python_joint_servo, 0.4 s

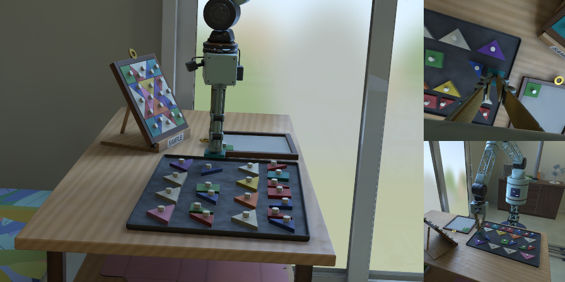R joints 9 63 83 0 34 -14, 923 -135 830, 1 -1 -100, 11 -99 1, 13. Torso joints 242. Camera 863 1669 1293, 4 -97 -25, -100 -5 4
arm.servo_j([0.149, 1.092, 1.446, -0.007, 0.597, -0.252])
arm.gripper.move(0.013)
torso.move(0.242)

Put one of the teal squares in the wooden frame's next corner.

arm.servo_j([0.233, 1.084, 1.414, 0.007, 0.643, -0.356])
arm.gripper.move(0.009)
